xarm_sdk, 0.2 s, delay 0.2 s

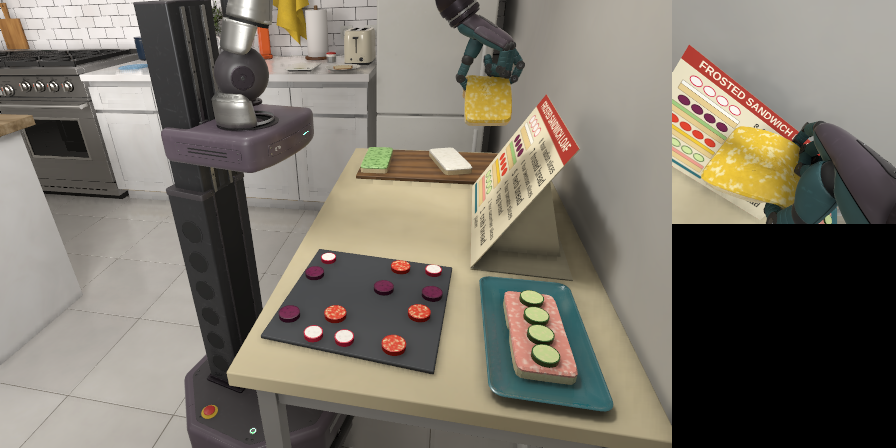R 553 129 334, 0 0 -100, 98 21 0, 39, tips 15 8 117, 15 81 112, 6 43 73, -9 40 65, -21 39 59. Base. Camera 683 -800 522, -40 78 -47, 90 44 -4
arm.set_servo_cartesian([553.2, 129.4, 334.0, -179.8, -0.1, 102.3])
arm.set_gripper_position(348)
arm.move_thumb(15.1, 8.0, 117.2)
arm.move_index(15.0, 81.3, 111.6)
arm.move_middle(6.0, 43.4, 72.8)
arm.move_ring(-9.5, 40.2, 65.2)
arm.move_little(-21.1, 39.3, 58.6)
base.move(0.0, 0.0, 0.0)

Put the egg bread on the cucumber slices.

arm.set_servo_cartesian([596.5, 20.1, 334.6, -179.9, 0.0, 102.4])
arm.set_gripper_position(336)
arm.move_thumb(15.2, 9.2, 117.2)
arm.move_index(15.0, 80.3, 111.9)
arm.move_middle(6.0, 43.4, 73.0)
arm.move_ring(-9.5, 40.2, 65.3)
arm.move_little(-21.5, 39.3, 58.3)
base.move(-0.1, -0.2, 0.0)
